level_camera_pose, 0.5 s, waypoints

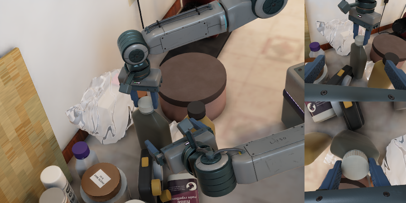R -148 860 822, 0 100 0, -97 0 26, 47. L -67 757 614, -42 39 82, 89 0 45, 110. Camera 1110, -11 72 69, 99 15 0
R463715456500600500403500526047 L483689403458539582589500545110

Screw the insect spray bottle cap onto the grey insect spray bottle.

R463717456500600500403500526037
